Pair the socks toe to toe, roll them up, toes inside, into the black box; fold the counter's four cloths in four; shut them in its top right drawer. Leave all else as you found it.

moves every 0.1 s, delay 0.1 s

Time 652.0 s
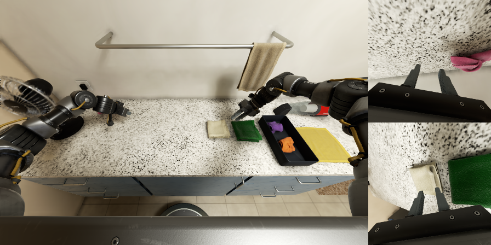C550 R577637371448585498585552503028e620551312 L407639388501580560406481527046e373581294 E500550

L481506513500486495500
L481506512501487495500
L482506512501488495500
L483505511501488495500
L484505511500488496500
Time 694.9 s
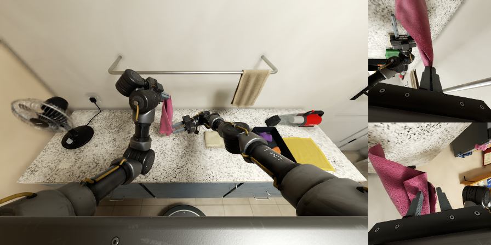C550 R483649359406517470530494405034e553598313 L481596372549569554467457584003e458615297 E500550

hold
hold
hold
hold
hold
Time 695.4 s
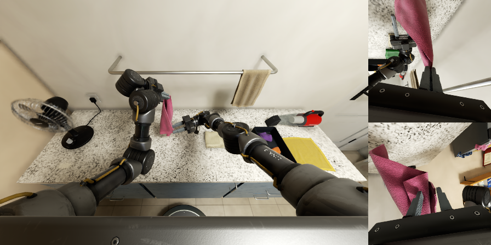C550 R483649359406517470530494405034e553598313 L481596372549569554467457584003e458615297 E500550

hold
hold
hold
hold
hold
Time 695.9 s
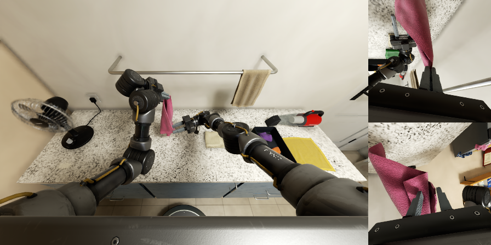C550 R483649359406517470530494405034e553598313 L481596372549569554467457584003e458615297 E500550

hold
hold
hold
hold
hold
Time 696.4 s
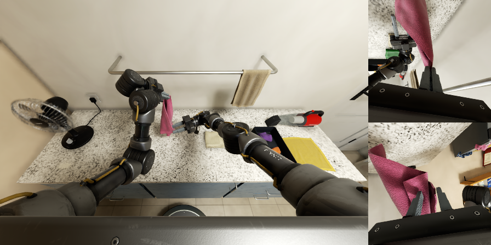C550 R483649359406517470530494405034e553598313 L481596372549569554467457584003e458615297 E500550

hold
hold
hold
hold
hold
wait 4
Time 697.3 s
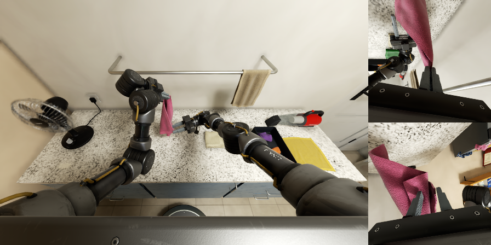C550 R483649359406517470530494405034e553598313 L481596372549569554467457584003e458615297 E500550

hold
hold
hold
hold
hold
